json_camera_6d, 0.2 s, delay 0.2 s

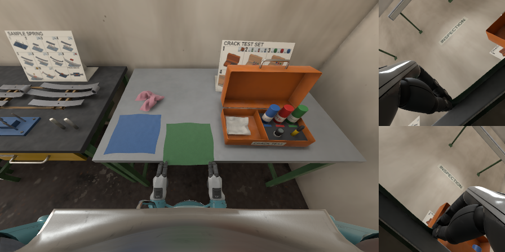R 96 177 572, 0 -56 83, 0 -83 -56, 0, tips 12 42 124, 18 49 125, 4 49 126. L -110 177 573, 0 -56 83, 0 83 56, 0, tips 14 -43 125, 20 -51 126, 4 -47 125. Base. Head 0 54. Camera 1399, 0 -58 -81
{"right": {"position": [0.096, 0.177, 0.572], "rotation": [-1.000, 0.003, 0.003, -0.005, -0.825, -0.565], "gripper": 0.000, "thumb": [0.012, 0.042, 0.124], "index": [0.018, 0.049, 0.125], "middle": [0.004, 0.049, 0.126]}, "left": {"position": [-0.110, 0.177, 0.573], "rotation": [1.000, 0.001, -0.002, 0.000, 0.826, 0.564], "gripper": 0.000, "thumb": [0.014, -0.043, 0.125], "index": [0.020, -0.051, 0.126], "middle": [0.004, -0.047, 0.125]}, "base": [0.000, 0.000, 0.000], "head": [0.001, 0.948]}

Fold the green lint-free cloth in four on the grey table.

{"right": {"position": [0.096, 0.156, 0.555], "rotation": [-1.000, 0.001, 0.000, -0.001, -0.887, -0.461], "gripper": 0.000, "thumb": [0.017, 0.063, 0.115], "index": [0.019, 0.036, 0.119], "middle": [0.005, 0.042, 0.122]}, "left": {"position": [-0.111, 0.155, 0.555], "rotation": [1.000, 0.001, -0.002, 0.000, 0.888, 0.459], "gripper": 0.000, "thumb": [0.018, -0.066, 0.116], "index": [0.020, -0.035, 0.119], "middle": [0.005, -0.040, 0.121]}, "base": [0.000, 0.000, 0.000], "head": [0.002, 0.948]}
